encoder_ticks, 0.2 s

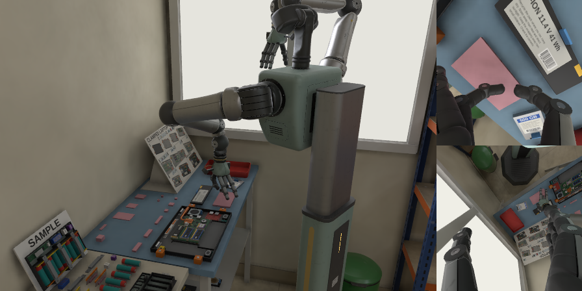R joints 0 147 60 121 -84 73 70, 292 -181 603, 0 0 -100, 0 100 0, 126, tips 0 -75 145, 23 74 147, 0 74 147, -23 74 147. L joints 77 20 -111 106 -72 -17 -16, 390 75 35, -3 4 -100, 98 -21 -4, 13, tips 0 16 129, 23 -100 132, 0 -14 131, -23 -102 129. Torso joints 816. Base. Camera -659 1139 790, 66 -67 -34, -71 -71 0
2043,3716,2727,3425,1089,2882,2842,126,0,-75,145,23,74,147,0,74,147,-23,74,147,2930,2271,790,3253,1230,1857,1864,13,0,16,129,23,-100,132,0,-14,131,-23,-102,129,816,0,0,2048

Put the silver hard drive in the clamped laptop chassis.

2043,3715,2728,3426,1089,2882,2842,126,0,-75,145,23,74,147,0,74,147,-23,74,147,2975,2145,742,3161,1266,1929,1675,13,0,16,129,23,-102,129,0,-15,130,-23,-102,129,816,0,0,2048
